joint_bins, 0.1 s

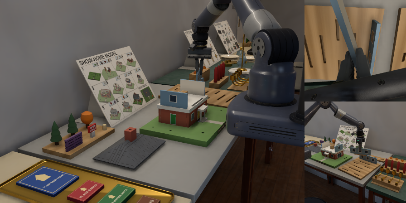R joints 47 59 60 0 60 30, 454 -424 141, 0 -1 -100, 98 22 0, 7. Torso joints 591. Base. Camera -77 1117 509, 44 -85 -30, -89 -45 -1

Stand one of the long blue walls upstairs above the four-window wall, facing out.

124 122 135 128 128 107 0 128 128 128 128
